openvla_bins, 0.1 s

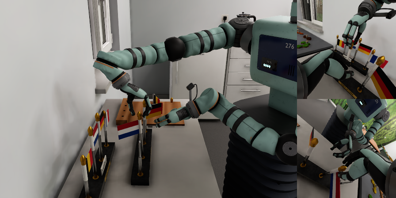R -33 48 886, 1 92 39, 98 6 -18, 26, tips 13 20 105, 20 58 105, 6 58 105. L 39 80 942, -67 31 67, 59 -32 74, 13, tips 13 -27 104, 18 -52 105, 4 -52 105. Base. Camera 589, -1 -92 -38

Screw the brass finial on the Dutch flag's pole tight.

128 128 128 128 128 128 72 128 130 128 128 126 128 128 126 128 128 128 128 128 128 128 44 128 128 128 128 128 128 128 128 128 128 128 128
